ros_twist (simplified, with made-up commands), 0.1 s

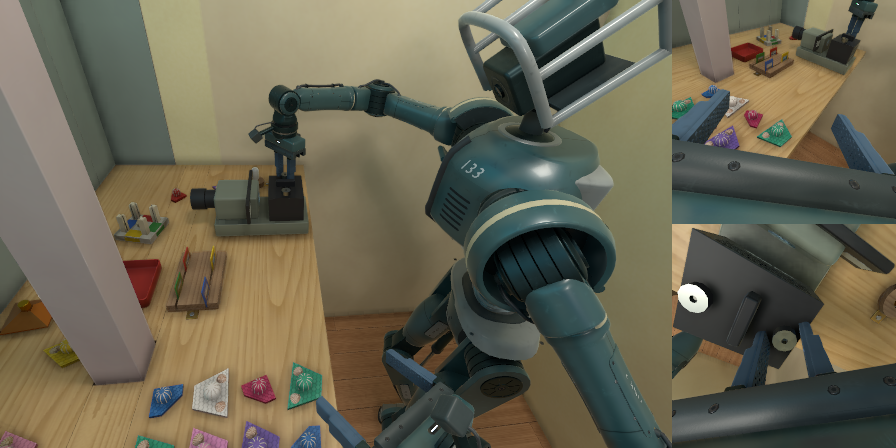R 521 -240 1059, 1 -1 -100, 84 -54 1, 33. L 267 373 1124, 71 -65 -26, -69 -72 -9, 110. Base. Camera 301 613 1547, 6 -80 -60, -99 -13 7

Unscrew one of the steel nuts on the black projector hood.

right_twist: {linear: {x: 0.000, y: 0.000, z: 0.000}, angular: {x: 0.00, y: 0.00, z: 0.00}}
right_gripper: {position: 0.015}
left_twist: {linear: {x: 0.000, y: 0.000, z: 0.000}, angular: {x: 0.00, y: 0.00, z: 0.00}}
left_gripper: {position: 0.110}
cmd_vel: {linear: {x: 0.000, y: 0.000}, angular: {z: 0.00}}
